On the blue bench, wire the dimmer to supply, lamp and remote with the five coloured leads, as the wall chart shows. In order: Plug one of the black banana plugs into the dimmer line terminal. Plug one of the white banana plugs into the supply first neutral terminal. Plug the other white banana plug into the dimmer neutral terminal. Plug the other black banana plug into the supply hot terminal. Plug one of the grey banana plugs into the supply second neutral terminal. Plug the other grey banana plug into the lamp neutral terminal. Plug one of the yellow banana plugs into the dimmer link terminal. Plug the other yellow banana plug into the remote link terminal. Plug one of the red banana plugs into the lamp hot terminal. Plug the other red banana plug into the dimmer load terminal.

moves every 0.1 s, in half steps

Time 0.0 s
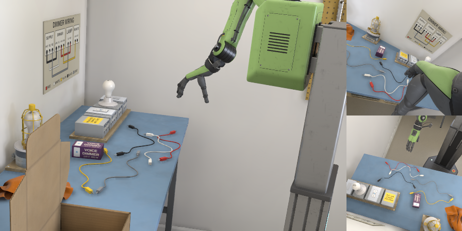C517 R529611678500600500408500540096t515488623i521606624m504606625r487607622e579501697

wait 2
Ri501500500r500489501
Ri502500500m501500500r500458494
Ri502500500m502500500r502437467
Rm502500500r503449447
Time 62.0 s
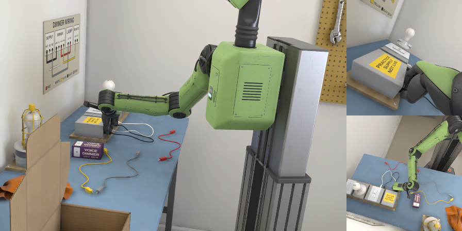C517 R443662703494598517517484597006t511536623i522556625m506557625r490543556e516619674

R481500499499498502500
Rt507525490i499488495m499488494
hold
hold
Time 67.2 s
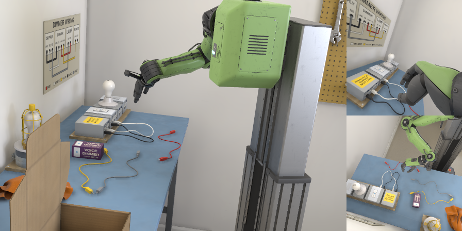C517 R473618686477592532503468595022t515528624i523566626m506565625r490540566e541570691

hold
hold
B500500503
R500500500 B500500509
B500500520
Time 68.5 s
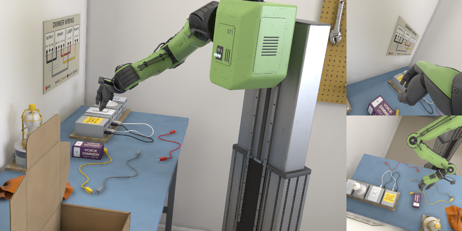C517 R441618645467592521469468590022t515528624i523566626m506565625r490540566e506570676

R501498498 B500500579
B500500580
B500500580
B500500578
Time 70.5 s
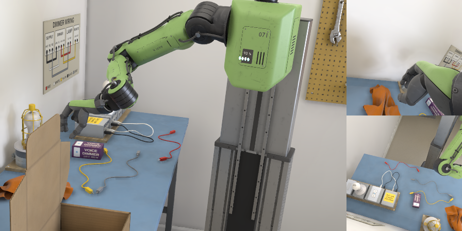C517 R432618573461592498423468555022t515528624i523566626m506565625r490540566e464570631

B451499520
R502498501 B446499521
B442499523
B437499525
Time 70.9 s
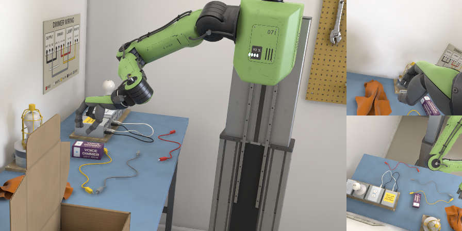C517 R441618584461592496420468550022t515528624i523566626m506565625r490540566e470570645

B434498526
B431498528
B430498527
B429498526
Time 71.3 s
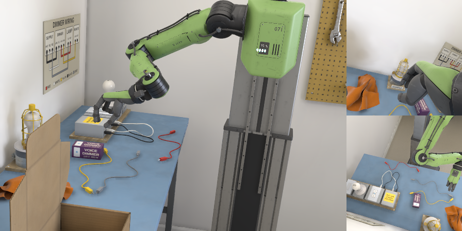C517 R453618603462592492415468542022t515528624i523566626m506565625r490540566e476570664

B429498528
B430498527
B432498526
B434498525
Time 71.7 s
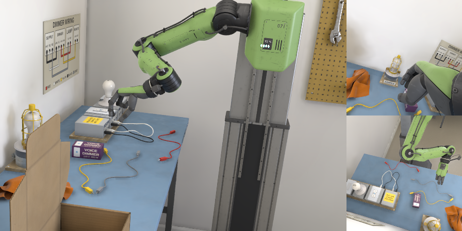C517 R462618620462592489412468536022t515528624i523566626m506565625r490540566e481570685

B437498524
B442499522
B447499520
B453499519
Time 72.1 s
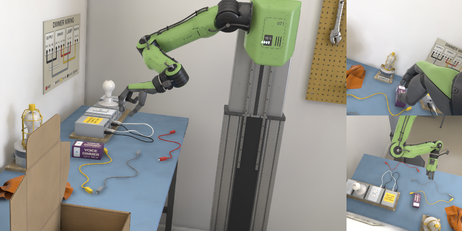C517 R470617638463592486410468529022t515528624i523566626m506565625r490540566e483570703

B458499517
R499502497 B465499513
B472499510
B480500507
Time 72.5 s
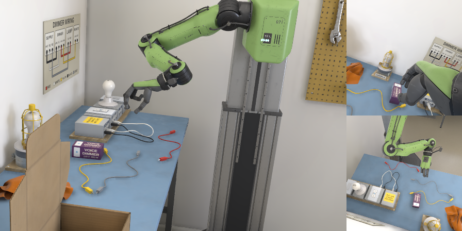C517 R473618647464592485409468525022t515528624i523566626m506565625r490540566e484570713

B487500504
B494500503
R501500498
hold
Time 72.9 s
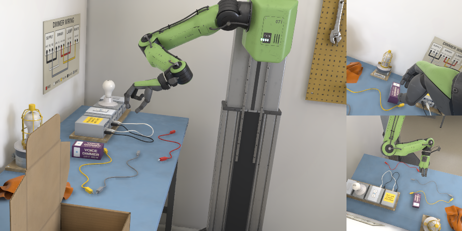C517 R473618649464592485409468525022t515528624i523566626m506565625r490540566e484570716

hold
hold
hold
R501510507503498499500
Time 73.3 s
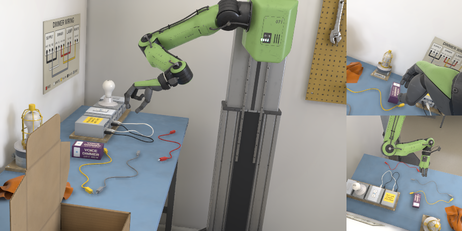C517 R473618649464592485409468525022t515528624i523566626m506565625r490540566e484570716

R503524514508498497500
R505542528514498493500
R509560541520496489500
R511580552524494484500
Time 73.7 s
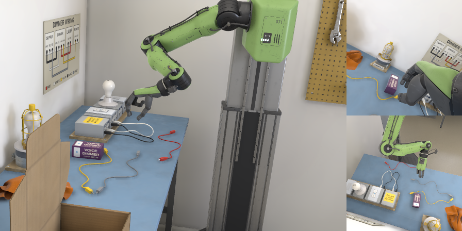C517 R475629656471596495406472519022t515528624i523566626m506565625r490540566e486572720

R511592561525494482500
R511598566524494480500
R512596564521494481500
R513584557517494481500
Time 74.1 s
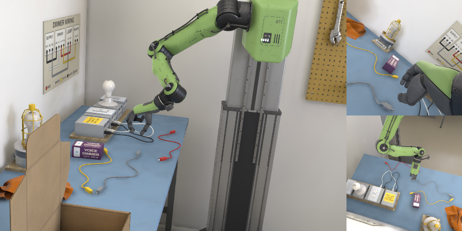C517 R478650671485598511402484510022t515528624i523566626m506565625r490540566e493577729

R510570548513496486500
R508548532508498490500
R506528518505498493500
R503514508
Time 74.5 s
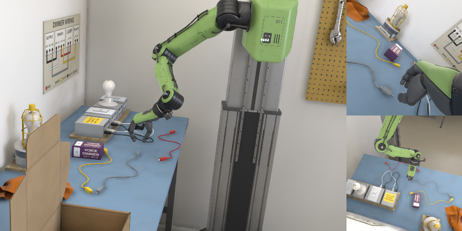C517 R480659677492598516401490508022t515528624i523566626m506565625r490540566e498580733

hold
hold
hold
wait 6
R500504494
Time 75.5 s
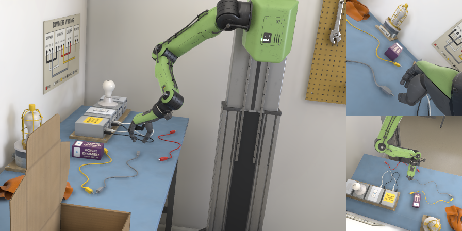C517 R480659677492598516401491508022t515528624i523566626m506565625r490540566e498581733

R501512483499502497500
R499526471500502496500
R498536464500502494500
R497536471500502494500
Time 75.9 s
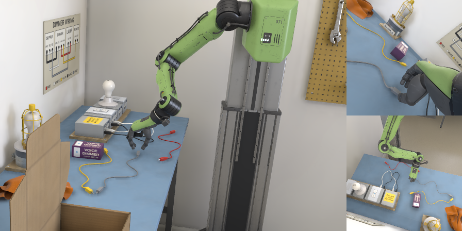C517 R479666671496599516401495509022t515528624i523566626m506565625r490540566e502587729

R498532484500502494500
R500522494
R501510498499500497500
R500504500
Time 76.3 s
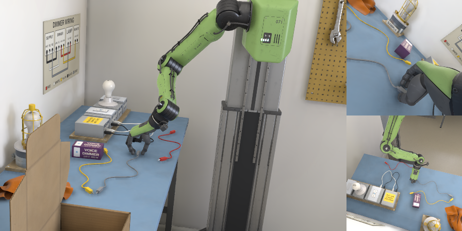C517 R479669669499599516401497510022t515528624i523566626m506565625r490540566e505591727

hold
hold
R500502500t500503500i501495500m500496500
Rt500504500
Ri500494500m500496500
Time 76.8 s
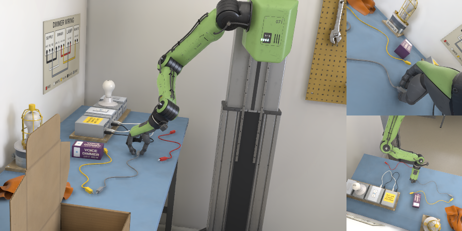C517 R479669670499599516401497510016t515531624i524563626m506562625r490540566e505591727

Rt500504500i500493499m500495500
Ri500493499
Rt500503500i500494499m500495500
Rt500499500i500498500m500499500
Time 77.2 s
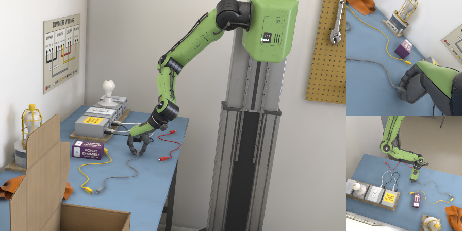C517 R479669669499599516401497510010t515533624i524557626m506558626r490540566e505591727

Rt501509497i499496498m500496498r500500499
Rt502520493i498492497m499492496r500500497
Rt503527489i497488495m499489494
Rt503524490m499489494r500500497
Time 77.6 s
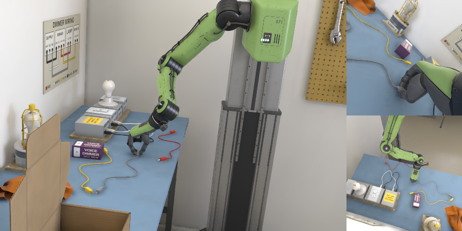C517 R479670669499599516401497510007t515536623i524557625m506557625r490540563e505591727

Rt503524490i497487495m499488494r500500497
hold
Rm500488494r500500497
hold
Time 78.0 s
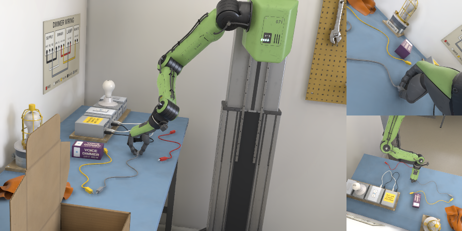C517 R479670669499599516401497510006t515536624i523557625m506557625r490541560e505591727

R499500502500500500500t502524490r500501497
R499490502499500502500
R500474500500500504500t502521492i498489496m499490495r500501498
R503452499501498509500t501516494i499491496m499492496r500501498
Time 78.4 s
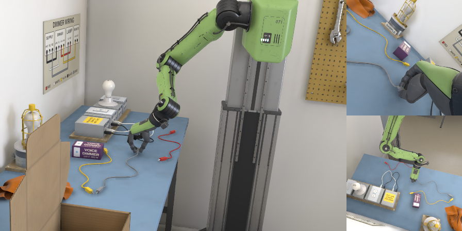C517 R479666669497599516401495510007t515535624i523557625m507557625r490542557e503589727

R503434499500498511500r500501499
R503426499501498513500r500501499
R502430501501498513500t501519493i498490497m499491496
R503448499501498509500t502522491i498489496m499490495
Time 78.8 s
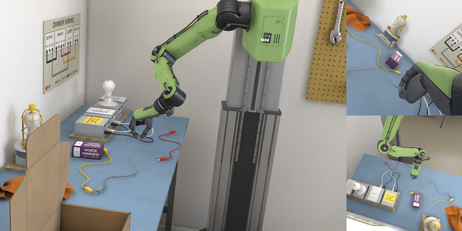C517 R479651669487598516401486508007t515535624i524557625m506557625r490543556e497582728

R503468499502500505500t502524490i498487495m499488494
R500484500501500503500t502521492i498489496m500490495
Rt501516494i498491497m500492496
hold
